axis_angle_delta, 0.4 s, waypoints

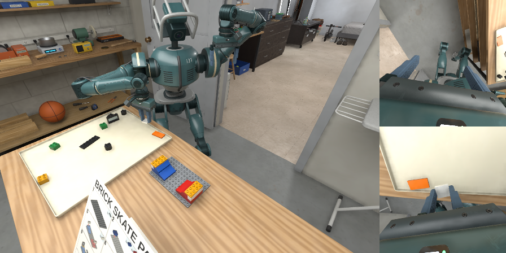R 327 -222 74, 0 -1 -100, -63 -77 1, 31. L 293 191 322, 0 0 -100, 0 -100 0, 110. Base. Camera 1155 -197 626, -78 19 -60, 25 97 0

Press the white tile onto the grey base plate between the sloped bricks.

right position: 0.2 0.1 -0.1; rotation: -0.38 0.93 -0.02 0.2; gripper: 0.0
left position: 0.2 0.1 -0.1; rotation: -0.39 0.91 0.10 0.2
base: 6.1 3.9 -5.2
